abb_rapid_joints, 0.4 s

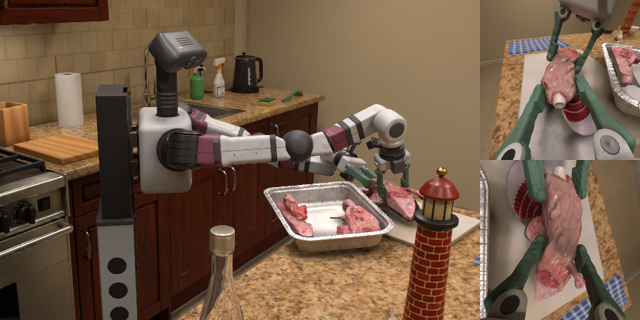R joints 84 23 30 33 -100 95, 661 -238 73, 24 24 -94, 97 -1 25, 50. L joints 72 -4 17 -93 51 -71, 642 -150 63, 32 -92 -24, -89 -38 26, 50. Torso joints 654. Camera -25 -1603 590, 17 94 -29, 98 -17 2
T_ROB_R: MoveAbsJ [84.5,22.8,30.2,33.0,-99.6,95.4], vmax, fine, tool0;
T_ROB_R: g_MoveTo 50.2;
T_ROB_L: MoveAbsJ [72.0,-3.8,16.8,-93.0,51.0,-71.0], vmax, fine, tool0;
T_ROB_L: g_MoveTo 50.2;
Set_torso [653.9];

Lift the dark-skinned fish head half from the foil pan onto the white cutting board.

T_ROB_R: MoveAbsJ [83.6,22.6,31.4,32.6,-100.1,95.5], vmax, fine, tool0;
T_ROB_R: g_MoveTo 77.2;
T_ROB_L: MoveAbsJ [72.1,-3.8,16.8,-92.7,51.0,-71.1], vmax, fine, tool0;
T_ROB_L: g_MoveTo 77.3;
